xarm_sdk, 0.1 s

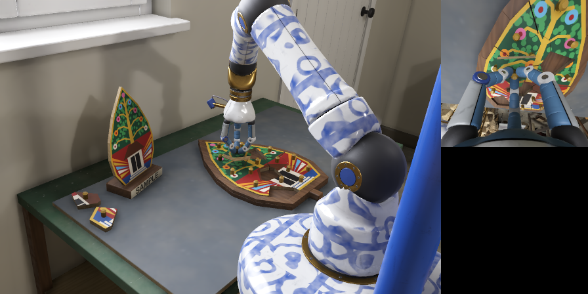R 520 -270 95, -2 0 -100, -33 -94 1, 7, tips 0 -11 146, 10 6 146, -10 6 147. Base. Camera -137 612 653, 56 -69 -45, -76 -65 6
arm.set_servo_cartesian([519.7, -269.9, 95.1, 179.6, 1.1, -19.4])
arm.set_gripper_position(42)
arm.move_thumb(0.0, -11.2, 146.1)
arm.move_index(9.9, 5.7, 146.4)
arm.move_middle(-10.3, 5.7, 146.5)
base.move(0.0, 0.0, 0.0)

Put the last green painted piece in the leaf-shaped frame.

arm.set_servo_cartesian([521.8, -327.8, 93.8, 179.4, 0.6, -30.9])
arm.set_gripper_position(0)
arm.move_thumb(0.0, -3.1, 141.9)
arm.move_index(-1.4, -0.2, 140.2)
arm.move_middle(1.0, -0.1, 140.3)
base.move(0.0, 0.1, 0.0)
